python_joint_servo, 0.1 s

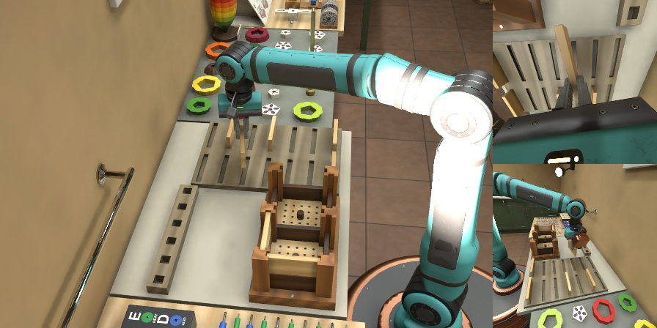R joints 48 -1 102 0 79 56, 450 -435 951, -1 0 -100, 97 -25 0, 11. Camera 723 760 1928, -17 -73 -66, -96 27 -5
arm.servo_j([0.837, -0.019, 1.779, -0.006, 1.380, 0.983])
arm.gripper.move(0.011)

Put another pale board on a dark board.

arm.servo_j([0.763, -0.062, 1.745, 0.001, 1.450, 0.760])
arm.gripper.move(0.000)
